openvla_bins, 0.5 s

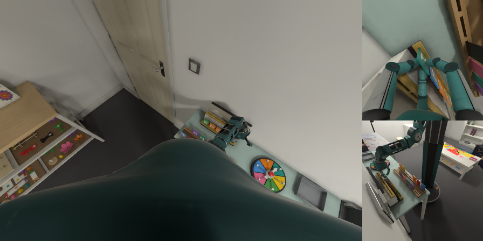R 380 126 870, 0 47 88, -99 -14 7, 17, tips 0 -17 153, 14 8 152, -15 9 153. Base. Camera 1717, 0 -47 -89

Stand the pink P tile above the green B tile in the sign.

118 116 105 128 128 128 39 128 125 128 130 129 128 126 129 128 128 128 128
